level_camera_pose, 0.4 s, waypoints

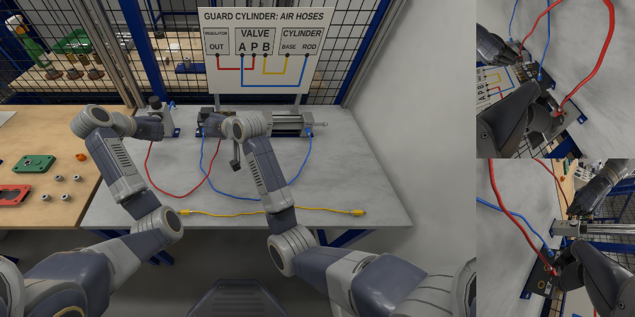R -61 488 501, 12 72 68, -99 0 17, 5, tips 13 32 125, 16 58 126, 7 45 63, -10 42 56, -22 42 51. L -301 492 503, -28 63 72, -94 -33 -8, 5, tips 17 -32 124, 16 -59 125, 7 -45 63, -10 -43 56, -22 -42 51. Base. Head 0 52. Camera 594, 0 79 62, 100 0 0
R485622375512572568401500517005t500500500i500500500m500500500r500500500l500500500 L425623376472563572406467492005t500500500i500500500m500500500r500500500l500500500 B500500500 E500500

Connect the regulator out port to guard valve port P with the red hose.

R479623377503572569400500504000t504520493i503481493l501499500 L428624378479564574406466503000t502483495i502516494r500501500
